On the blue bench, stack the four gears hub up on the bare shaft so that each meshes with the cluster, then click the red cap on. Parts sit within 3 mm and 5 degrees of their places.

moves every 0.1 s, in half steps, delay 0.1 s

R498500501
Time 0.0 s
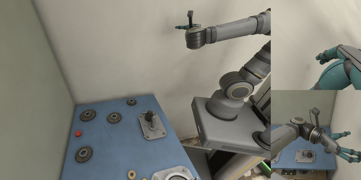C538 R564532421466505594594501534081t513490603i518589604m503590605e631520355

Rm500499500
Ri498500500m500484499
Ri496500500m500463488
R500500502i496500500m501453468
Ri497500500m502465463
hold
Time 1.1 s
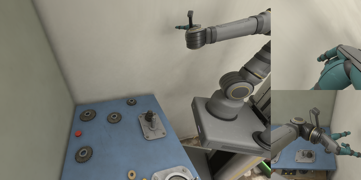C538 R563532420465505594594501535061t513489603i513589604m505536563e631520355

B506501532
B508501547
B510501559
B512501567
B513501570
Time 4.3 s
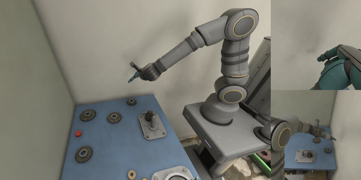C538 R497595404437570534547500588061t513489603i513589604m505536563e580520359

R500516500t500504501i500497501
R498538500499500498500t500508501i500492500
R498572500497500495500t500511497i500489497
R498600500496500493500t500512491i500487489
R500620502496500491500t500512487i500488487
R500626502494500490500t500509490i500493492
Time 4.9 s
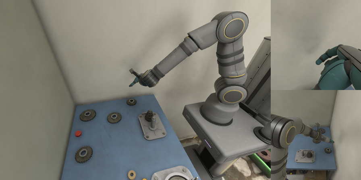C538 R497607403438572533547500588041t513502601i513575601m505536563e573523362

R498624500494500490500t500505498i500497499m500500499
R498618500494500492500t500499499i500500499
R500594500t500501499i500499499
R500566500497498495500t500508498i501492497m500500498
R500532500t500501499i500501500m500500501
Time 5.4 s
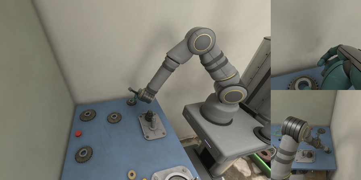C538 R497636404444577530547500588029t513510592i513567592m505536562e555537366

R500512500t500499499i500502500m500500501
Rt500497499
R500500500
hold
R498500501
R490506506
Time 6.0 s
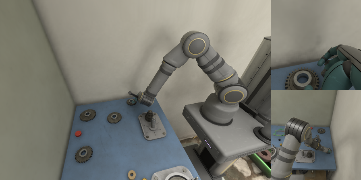C538 R497639403444578529547500588029t513511591i513568592m505536562e554538366

R483512510500502500500
R475522517
R471526518
R478526513
R488522507
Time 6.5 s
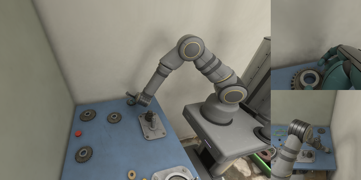C538 R493642406445578530547500588029t513511591i513568592m505536562e551542368

R495520503
R498518501
hold
R500510500500500500500t500503500i500497500
Rt501509500i501491500
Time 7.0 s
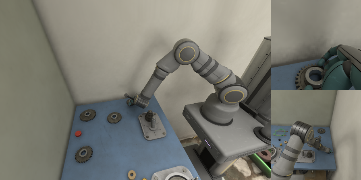C538 R491646407445578530547500588029t513511591i513568592m505536561e548545368

Rt501512500i501488500
Rt501510500i500494500
Rt499497499i500499499
Rt499501498i501495497m500500501
Rt500507497i502489495m500500499
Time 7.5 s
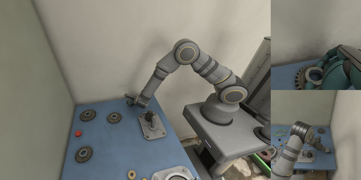C538 R492646407445578530548500588020t514516592i514561592m505536560e548545368

Rt501512497i502487495m500500498
Ri502489496m500500498
Rt500514495i502487495m500500498
Rm500500498
Rm500500498
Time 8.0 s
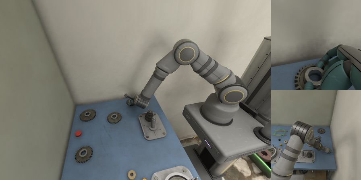C538 R491646407445578530548500588019t515516591i514559591m505537557e548545368

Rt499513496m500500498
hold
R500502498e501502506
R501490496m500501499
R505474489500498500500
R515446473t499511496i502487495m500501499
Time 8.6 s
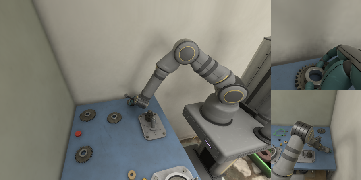C538 R492645406445578530547500588019t514517591i514559592m505537554e549544369

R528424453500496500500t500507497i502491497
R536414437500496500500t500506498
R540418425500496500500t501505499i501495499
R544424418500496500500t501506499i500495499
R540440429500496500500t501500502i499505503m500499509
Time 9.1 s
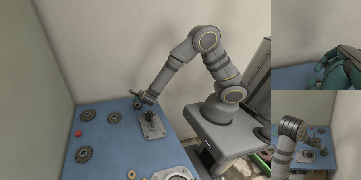C538 R499628394443577528545500590006t514525589i516549589m505538553e559532363

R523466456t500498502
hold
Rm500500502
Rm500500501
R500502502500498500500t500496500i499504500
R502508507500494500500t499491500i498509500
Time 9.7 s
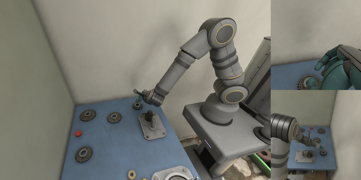C538 R503622386443577527543500590009t514524590i515555592m505537562e567526359

R505518514500486500500t498489501i498512500
R509532521500474500500
R510542525500464500500t499495500
R514546528500460500500
R514546528500458500500
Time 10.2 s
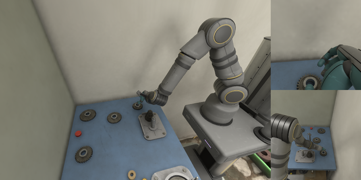C538 R504629390439577517526500596027t512512591i513567592m505537562e566527362

R513546530500458498500
R512544528499460498500
R509536521498468500500
R507526514498478500500
R502514507
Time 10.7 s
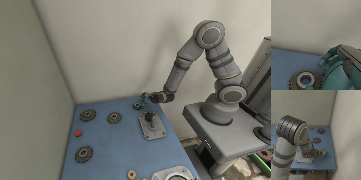C538 R507638395437578499499500600028t513512591i513568592m505537562e564529368

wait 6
R498498500
hold
hold
hold
R489506502
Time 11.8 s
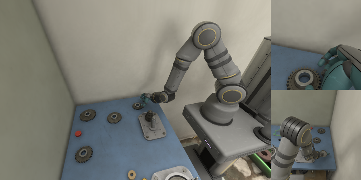C538 R507639396437578496494500600028t513512591i513568592m505537562e563530369

R481512504
R472518504502500500500
R472522504
R479522501
R487522501
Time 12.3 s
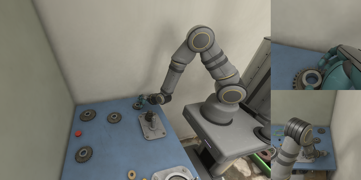C538 R502643396437578497494499600028t513512591i513568592m505537562e559533370

R496520501
R498518500
R500510500
Rm500500502
Rt501506500i501494500m500500502
Rt501512500i501489500
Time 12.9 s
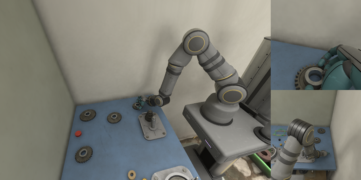C538 R501646397437578497494499600028t513512591i513568592m505536561e556537371

Rt501511500i501488500
Rt500501499i500500499m500500501
Rt500505498i501497497m500500499
Rt500510496i502492495m500500498
Rt500511496m500500498
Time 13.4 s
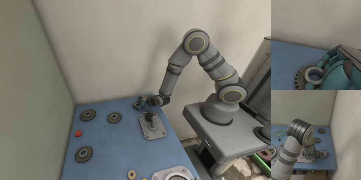C538 R502646397437578497494499600020t514516591i514561591m505537560e556537371

Rt500515495i502488496m500500498
Rm500500498
Rm500500498
Rm500500498
Rm500500498
R500496498
R501482496498504500500m500500498
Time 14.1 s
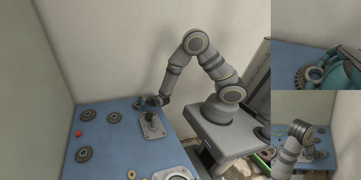C538 R502646396437578497494499600019t515517591i515561591m505537554e556537371

R503456488500510500500
R508422475500520500500t501510497i501491497
R519404455500526500500t501506498i501494498
R526400436500528500500t501507498i501493498
R534410420500530500500t501509497i501491497
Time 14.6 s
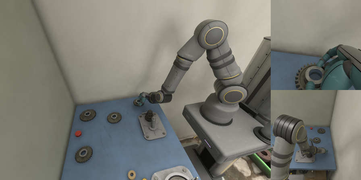C538 R504630390437577506509500600019t513517591i514561591m505537553e568525361

R538422410500532500500t501510497i501490497
R544440402500532500500t501512496i501489496
R546456394500534498500t501513496i502488496
R549476388499532498500t501514495i502487495
R549496388499528498500
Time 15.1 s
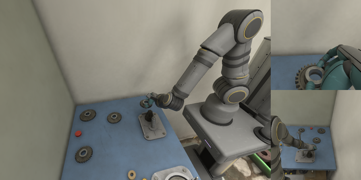C538 R513617370440577521532500595019t513518591i514561591m505537553e578520353

R541510405500522498500
R528516435500518498500e460518486
R515514464500512500500
R506508485
hold
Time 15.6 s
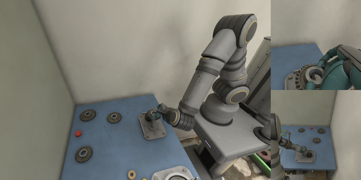C538 R521619354444578529546499589019t513518591i514561591m505537553e573523348

hold
R500498502
hold
R500498502500498500500
R500500502500494500500
R500502500500490500500
R500506500499490498500
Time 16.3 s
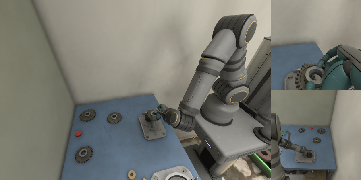C538 R521619353444577529545500589019t513518591i514561591m505537553e573523348

R498512500499492498500
R498518500500496500500
R500526500
R500528500
R500532502
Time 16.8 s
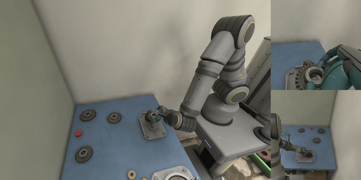C538 R521623353442578525540500592019t513518591i514561591m505537553e569525348

R498540501
R500548500
R500550500
R500546502
R500540502
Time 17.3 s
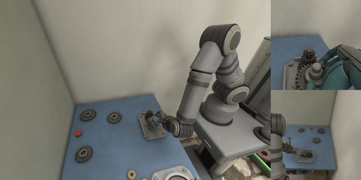C538 R521634353442578526540500592019t513518591i514561591m505537553e560531346

R500532500
R500524500
R500516500
R500514502
R500510502
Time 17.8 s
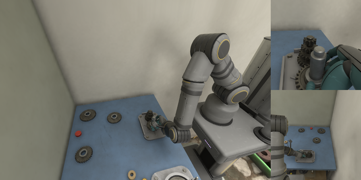C538 R521640353442578526540500592019t513518591i514561591m505537553e556535344

hold
hold
R500500500t502511497i502490497
R502498500t501504499i501496499
R504498499t500499500i500501500
R505492497i499500500
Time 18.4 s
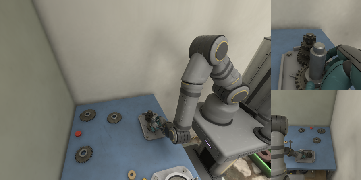C538 R521641353442578525540500592019t514517591i514561591m505537553e555535344

R507478498500496500500t499499500i499501500
R507460498500494500500t499498500i499501500
R511428498500488500500t499495500i499505500m500500501
R509400496500480500500t500498500i500503500m500499505
R496386489500472500500t499497500i499504500m500499506
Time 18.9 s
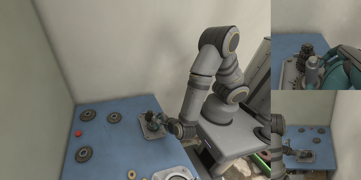C538 R523632352441578522535500594025t513513591i513565592m505537554e562530345

R478392482500464500500t500498500i500502500m500499506
R442424474500460500500m500500505
R413462467500458500500
R392502462500460502500
R384526462500464502500
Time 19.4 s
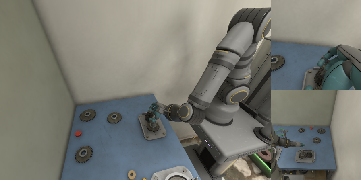C538 R512614346437578504506500600028t513511591i513567592m505536562e583519349

R382542461500466502500
R380546461500466502500
R382548461500466502500
R382548461500468502500
R381548463500468502500e423564502
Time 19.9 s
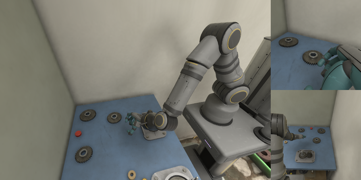C538 R485623336438577487479500598028t513511591i513567592m505536562e564528348

R381548463500470502500e427570503
R381546463500470502500
R382546461500472502500
R384546462498474501500
R391546464498476501500
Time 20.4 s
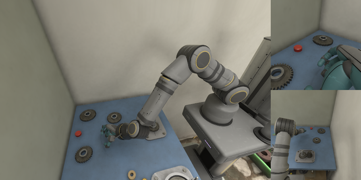C538 R455634325443577472455500589028t513511591i513567592m505536562e545548347

R412538473500482502500
R439526481500488502500
R467514490
hold
hold
